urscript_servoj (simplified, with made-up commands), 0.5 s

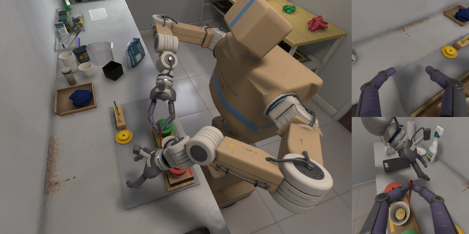R joints 110 12 -84 98 -43 -8 -154, 452 119 1082, 37 78 -51, 91 -43 1, 2, tips 0 -9 146, 0 10 147. L joints 121 42 -108 98 -49 -1 -148, 574 209 1010, 61 -34 -72, -48 -88 1, 66, tips 0 42 146, 0 -41 146. Torso joints 409. Base. Camera 531 510 1614, -21 -60 -77, -94 33 0
right: servoj([1.9266, 0.2140, -1.4741, 1.7115, -0.7452, -0.1382, -2.6959])
right: rq_move(252)
right: set_thumb([0.000, -0.009, 0.146])
right: set_index([0.000, 0.010, 0.147])
left: servoj([2.1190, 0.7281, -1.8908, 1.7146, -0.8509, -0.0183, -2.5790])
left: rq_move(121)
left: set_thumb([0.000, 0.042, 0.146])
left: set_index([0.000, -0.041, 0.146])
set_torso([0.409])
set_base([0.000, 0.000, 0.0000])

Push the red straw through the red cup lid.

right: servoj([1.9077, -0.0203, -1.4915, 1.5018, -0.6691, -0.0549, -2.7993])
right: rq_move(255)
right: set_thumb([0.000, -0.004, 0.144])
right: set_index([0.000, 0.003, 0.144])
left: servoj([2.1029, 0.7138, -1.8936, 1.6909, -0.8378, -0.0361, -2.5787])
left: set_index([0.000, -0.041, 0.147])
